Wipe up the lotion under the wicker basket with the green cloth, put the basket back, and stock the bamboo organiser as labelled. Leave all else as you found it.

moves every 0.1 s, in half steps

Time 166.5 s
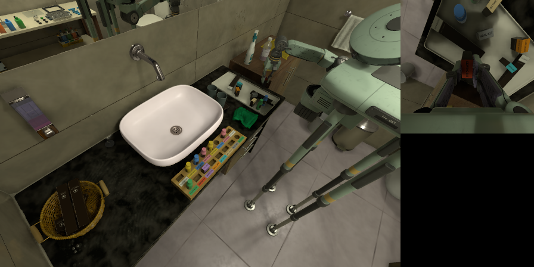C552 R625678512499600501401499512020e711631486

R428482418498512504500
R426492417498512504500
R426496417498510504500e448466522
R427498415497510505500e442470524
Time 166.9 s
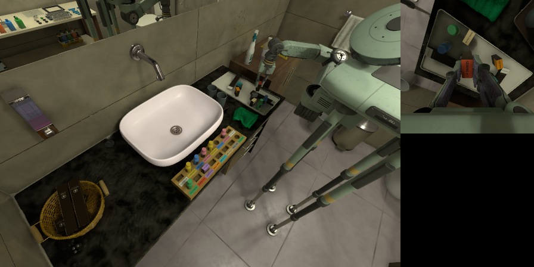C552 R609675494497600501402497520020e701624491

R428500413497510505500e429496538
R428500413498510504500e421502542
R427500411498508504500e406508545
R427498411498508504500e402500536
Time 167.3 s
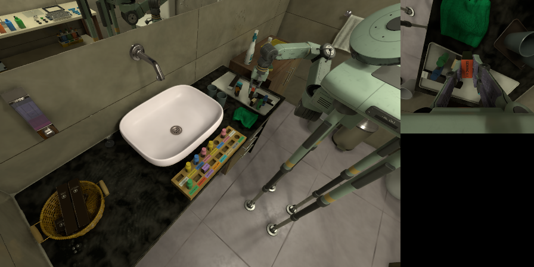C552 R594675475495600501404495527020e683623499

R431498411498510504500e394506532
R435498412498510504500e392502523
R435498408498510504500e381506517
R436500410500510504500e382500507
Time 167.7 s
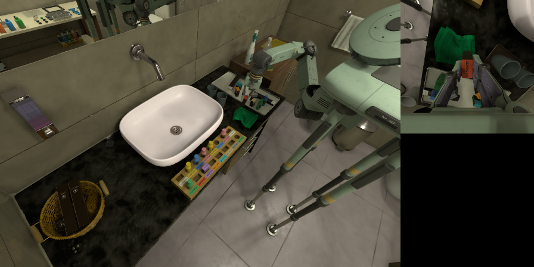C552 R579674456494600501406494534020e659623504

R435498408499510506500e377506500
R438498407497510505500e380502488
R438498407496510503500e375510479
R438498405498508504500e381500466
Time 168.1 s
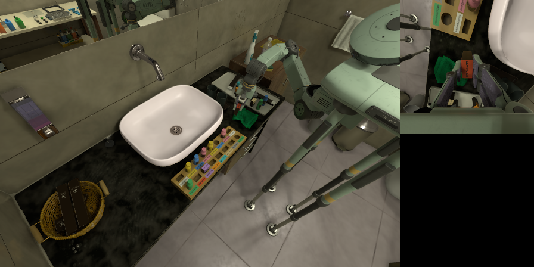C552 R566674435491600501409492541020e632623502

R442500407498508504500e389502459
R443498405498510504500e387506449
R442498402497510505500e397498441
R445498406497510505500e405504438
